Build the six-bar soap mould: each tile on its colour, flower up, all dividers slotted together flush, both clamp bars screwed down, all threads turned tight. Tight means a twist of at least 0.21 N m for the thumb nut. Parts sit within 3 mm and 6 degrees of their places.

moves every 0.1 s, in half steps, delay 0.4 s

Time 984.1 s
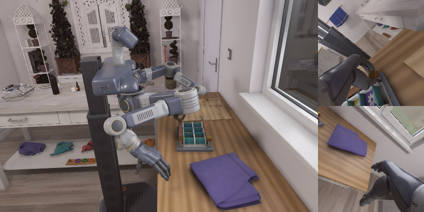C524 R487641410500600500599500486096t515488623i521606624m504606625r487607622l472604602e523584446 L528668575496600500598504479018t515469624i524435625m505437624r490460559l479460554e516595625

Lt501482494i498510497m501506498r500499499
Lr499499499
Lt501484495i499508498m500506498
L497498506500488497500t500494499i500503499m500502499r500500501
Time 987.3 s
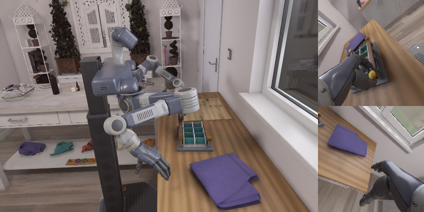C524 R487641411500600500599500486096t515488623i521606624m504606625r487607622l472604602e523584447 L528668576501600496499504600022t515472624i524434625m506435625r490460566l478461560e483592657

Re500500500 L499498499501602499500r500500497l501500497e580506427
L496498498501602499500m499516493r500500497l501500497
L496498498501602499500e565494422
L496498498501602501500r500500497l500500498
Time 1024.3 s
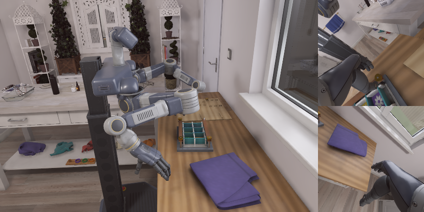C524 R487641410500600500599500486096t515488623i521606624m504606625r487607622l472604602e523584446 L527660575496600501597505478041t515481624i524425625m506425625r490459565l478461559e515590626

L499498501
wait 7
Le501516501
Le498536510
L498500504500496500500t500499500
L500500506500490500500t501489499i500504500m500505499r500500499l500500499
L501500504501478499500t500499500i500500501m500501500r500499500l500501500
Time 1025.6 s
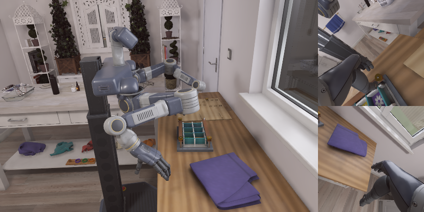C524 R487641410500600500599500486096t515488623i521606624m504606625r487607622l472604602e523584446 L527659575496600501597505478041t515481624i524425625m506425625r490460566l479461560e515590625

L500502503501462499500t501488498i499505500m500506499r500500499l500500499
L499504501500444500500t499503501i500501501m500500501r500500501l500500501
L497504503499422499500i500501500e462516556
L497504503499410499500
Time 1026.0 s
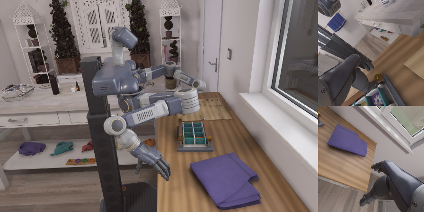C524 R487641410500600500599500486096t515488623i521606624m504606625r487607622l472604602e523584446 L528660576495600500599505484034t515476624i524427625m506427625r490460566l479461559e514595627

L497504503497406500500t500503500e440508571
L497502503499404501500
L497502503500404500500e426498567
L499504501500404500500l500500499
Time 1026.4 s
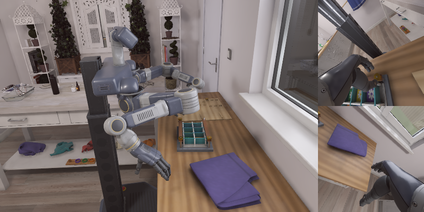C524 R487641410500600500599500486096t515488623i521606624m504606625r487607622l472604602e523584446 L528660576496600499594504533034t515477625i523428626m506428625r490460566l478461560e509598636

L497504503500404500500e418488553
L496504501499404499500e420468543
L497504500499404499500
L497502500499420499500e457436512
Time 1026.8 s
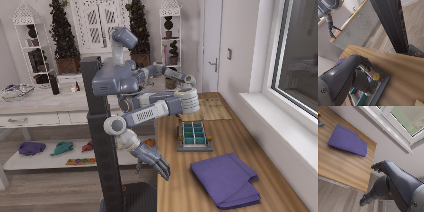C524 R487641411500600500599500486096t515488623i521606624m504606625r487607622l472604602e523584446 L528661576498600497548504587036t515479624i523428625m506428625r490460566l478461560e494599651

L497500500499458499500
hold
hold
hold
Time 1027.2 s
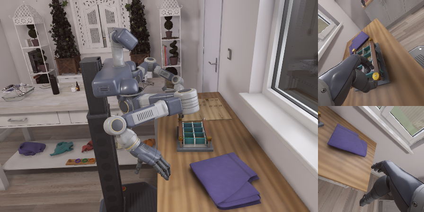C524 R487641411500600500599500486096t515488623i521606624m504606625r487607622l472604602e523585447 L528663576501600496478504598036t515479624i523428625m506428625r490460566l478461559e478593660

hold
L497498500500500500500
hold
hold
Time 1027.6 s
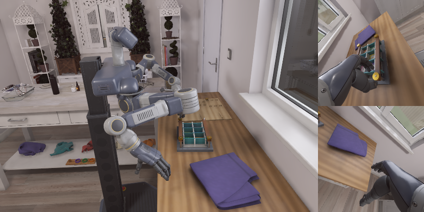C524 R487641411500600500599500486096t515488623i521606624m504606625r487607622l472604602e523584447 L528663576502600496468505595036t515479624i523428625m506428625r490460566l478461559e475587660

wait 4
L499508499t500497500i500501500m500502500r500500499
L499516499t501492499i500504500m500504499r500500498l501500499
L499518501t500497500i500501500m500502500r500500499l501500500
L499518501t500501500m500499500r500500501
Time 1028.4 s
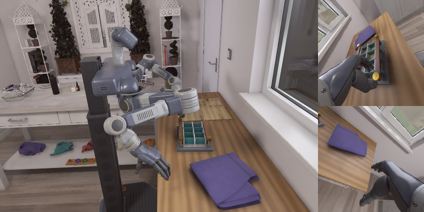C524 R487641411500600500599500486096t515488623i521606624m504606625r487607622l472604602e523584447 L528663576502600496468505595036t515479624i523428625m506428625r490460566l478461559e476587660

L497516500r500500501l500500501
L497512500
L499508501
L499504501
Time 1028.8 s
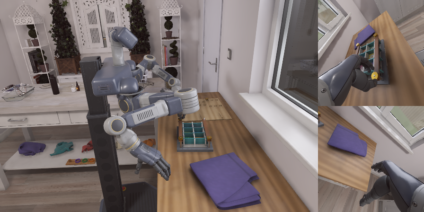C524 R487641411500600500599500486096t515488623i521606624m504606625r487607622l472604602e523584447 L528666576501600496468505595028t515474624i523430625m506431625r490460565l479461559e477589660

hold
hold
L497500500500504500500t500496500i500504500m500504500
L499500499501510501500t500495500i500505500m500505500
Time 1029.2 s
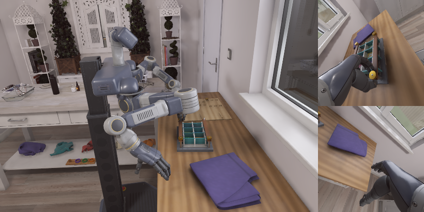C524 R487641411500600500599500486096t515488623i521606624m504606625r487607622l472604602e523584447 L528669575501600496468505595033t515477624i523429625m506429625r490460566l479461560e477590660

L500500500501520501500i500505500m500505500e511516498
L499498501500532500500t500496500i500505500m500505500
L497498500500550500500t500501500i500503500m500502500
L497500500500566500500t501489497i499506498m500505498r500500499l500500499e540538482
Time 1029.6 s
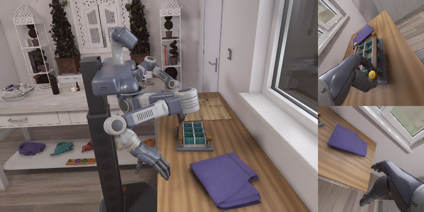C524 R487641411500600500599500486096t515488623i521606624m504606625r487607622l472604602e523584447 L528669575501600496470504595029t515475624i523431625m506431625r490460566l479461560e477591660

L500500500500572500500t502476491i498511496m499511495r500500497l501500497
L500498500500574500500t503467486i498515494m499515493
L499498499500574500500t500469487r500500497e563510459
L499498499500568500500t496469487i498518494m500514494r500500497l501500497
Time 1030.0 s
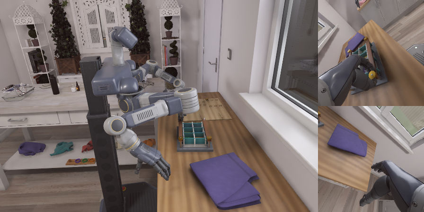C524 R487641411500600500599500486096t515488623i521606624m504606625r487607622l472604602e523584447 L528669575500600496500504600023t516473624i524436626m506435626r490460566l479461560e480598659

L497496500500542500500m500512495
L496496501500516500500t490471488m501511495r500500497
Lt489473489i498517494m501510496r500500497l500500498
Lt488475490i498516495m501508496l500500498
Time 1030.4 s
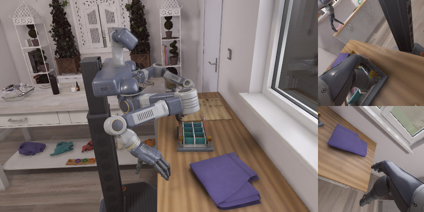C524 R487641411500600500599500486096t515488623i521606624m504606625r487607622l472604602e523585447 L528669575497600497558504582016t525468623i524436625m505439624r490460562l479461556e496603650

Lt490478491i498514495m501507496r500499497l500499498
Lt491481493i498512496m501506497
L493498501500504500500t491484494i498511496m501505498l500499499
L493498501500526500500m501504498r499499499l500499499
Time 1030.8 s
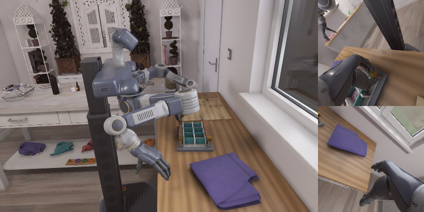C524 R487641410500600500599500486096t515488623i521606624m504606625r487607622l472604602e523585447 L528669575497600497563504578017t519469624i524435625m505439624r490460559l479461553e497603649

L493498501500544500500
L491498502501534501500t494480492i498512496m501506497r500499499l500499499
L491498502t495476491i498513496m501507497r500498499e510492491
Lt504478492i497515495
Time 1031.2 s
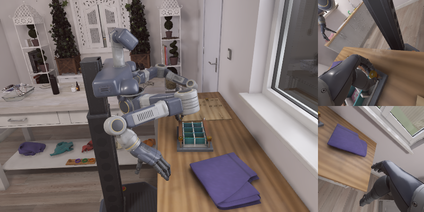C524 R487641410500600500599500486096t515488623i521606624m504606625r487607622l472604602e523585447 L528669575497600497565504576018t516470624i524436625m505438625r490459557l479460552e497603648

L490498507500502500500t506477493i497516495m500507498
hold
L491498508501504501500t507478493m500506498
L490498509501526501500t507481494i498512496m500504498
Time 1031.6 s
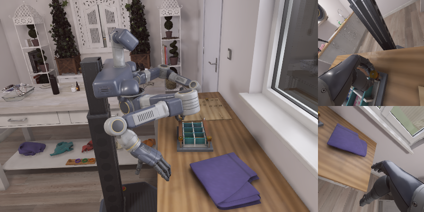C524 R487641410500600500599500486096t515488623i521606624m504606625r487607622l472604602e523585447 L528669575497600498578504562014t508467622i525436625m506441624r490458556l478458551e502603644

L487498512501544501500t507485496i498510497m501501499
L487498512501534501500t506488497i498508498m501499500
Lt505490497i498507498m501498500
L491500511t506490498i499507498
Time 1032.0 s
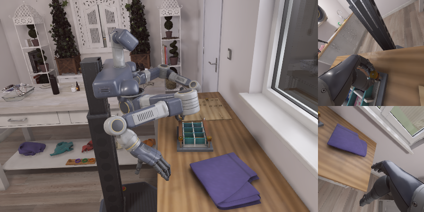C524 R487641410500600500599500486096t515488623i521606624m504606625r487607622l472604602e523585447 L528669575497600497581504559014t509468623i524436625m505441624r490457556l478458551e502603644

Li499506498
L494502508503504500500t508485496i499507498m500503499e505492493
L494502508503526500500t509482496i499507498m500504499e518490478
L494504508504544502500t510482495i499508498m500505498e529494463
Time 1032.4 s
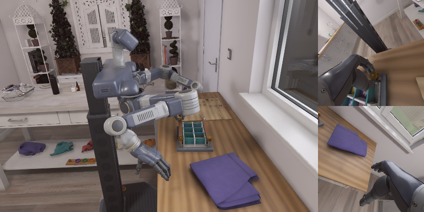C524 R487641410500600500599500486096t515488623i521606624m504606625r487607622l472604602e523585447 L527668575496600497590505542019t509472624i523437625m506438625r490457556l478458551e506604640

L494502508503532503500
Li499509497m500503499
Lt505482495
hold
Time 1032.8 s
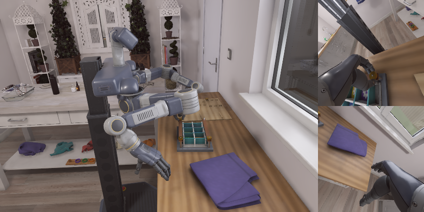C524 R487642410500600500599500486096t515488623i521606624m504606625r487607622l472604602e523584447 L527669575496600498595504530019t511472624i523437625m506439625r490457556l478458551e508602638

L497500503500500500500
hold
Lt505480494
hold
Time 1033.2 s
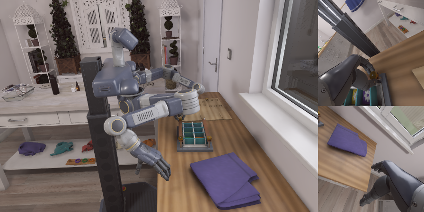C524 R487641410500600500599500486096t515488623i521606624m504606625r487607622l472604602e523585447 L527668575495600499598505521019t514472625i523437625m506439625r490457556l478458551e510602634

L499500501500500500500
hold
hold
hold
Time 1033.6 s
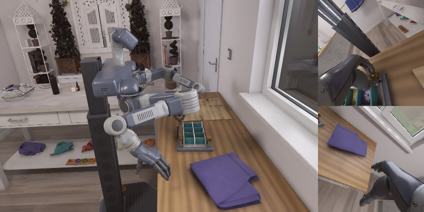C524 R487641410500600500599500486096t515488623i521606624m504606625r487607622l472604602e523585447 L528668575495600498598505520019t515472624i523436625m506439625r490457556l478458551e510602634

L499500501500500500500
hold
hold
hold
Lt503482495i499512497
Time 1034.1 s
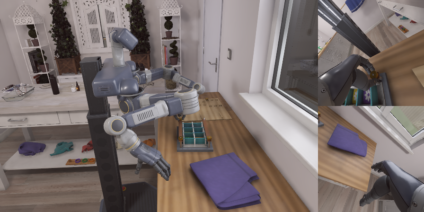C524 R487641410500600500599500486096t515488623i521606624m504606625r487607622l472604602e523585447 L528668575495600498598505520019t515471624i523436625m506439625r490457556l478458551e510603634

L496500504501494499500t502490497i499507498m500502499
L492502510504484499500t500499500i500501500m500501500
L491504514503476500500t500501500i499499500m500499500
L492504512503472500500t502502500i500496500m500497500
L494502508500474500500t502502500i500495500m500496500e485502519
L497498506500480500500t502505500i500493500m500491500r500501502l500501501e488496514
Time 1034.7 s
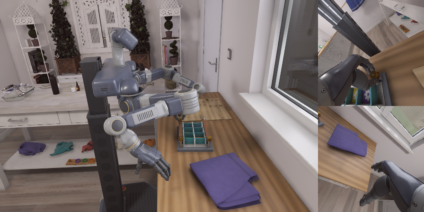C524 R487641410500600500599500486096t515488623i521606624m504606625r487607622l472604602e523585447 L528668575495600499597505524019t515471624i524435626m506439625r490457556l478458551e510603634

L497496503500486500500t501508500i500493500m500488500r500502504l500501503
L497494500t500505500r500501503l500502506
L499488499m500496500r500501506l501501505
L500480500m500501500l500500502
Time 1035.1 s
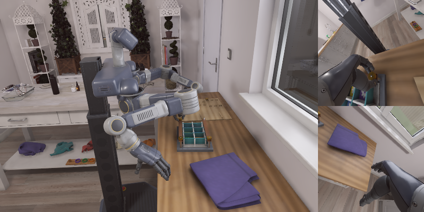C524 R487641411500600500599500486096t515488623i521606624m504606625r487607622l472604602e523585447 L527669576495600499591505541028t515476625i523432626m506435625r490457556l478458551e507603639

L499478501r500501505l501500502
L497474503m500501500r500500502l500500502
L497474503r500500502
L499480501l500500502e501486501
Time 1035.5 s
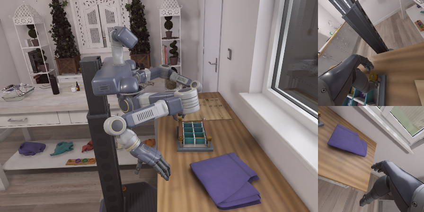C524 R487641410500600500599500486096t515488623i521606624m504606625r487607622l472604602e523584446 L527667576495600499589505545041t516481625i523426626m506424625r490459562l478460556e505603640

L499484501e500488500
L497490500r500500501e500496500
Re500500503 L497494500e501496499
hold
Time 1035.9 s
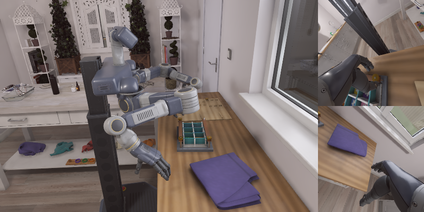C524 R487641410500600500599500486096t515488623i521606624m504606625r487607622l472604602e523584446 L527661576495600499589505545041t515481625i523425626m506426625r490460565l478460558e505600641

hold
hold
hold
L499490501
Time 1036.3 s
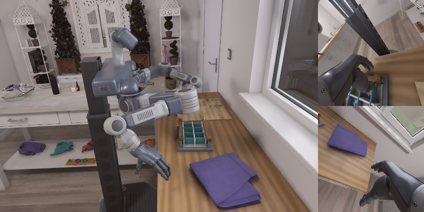C524 R487641410500600500599500486096t515488623i521606624m504606625r487607622l472604602e523584447 L527660576495600499589505545041t515481625i523425626m506426625r490460566l478460559e505599641

L499478501e500484500
L499474501
L499476501
L499482501
L499488501
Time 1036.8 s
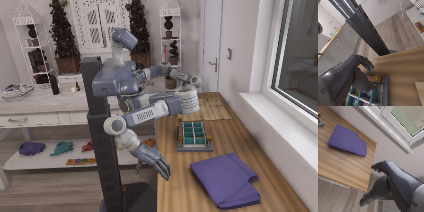C524 R487641410500600500599500486096t515488623i521606624m504606625r487607622l472604602e523584447 L527659576495600499589505545041t515481625i523425626m506426625r490460566l478460559e505598641

hold
hold
hold
B500502496
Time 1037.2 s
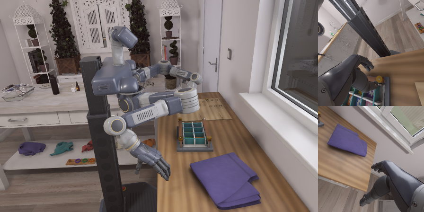C524 R487641410500600500599500486096t515488623i521606624m504606625r487607622l472604602e523584446 L527654576495600499589505545041t515481625i523425626m506426625r490460566l478460559e505595641

B500507483
B500515465
B500522450
B500526441
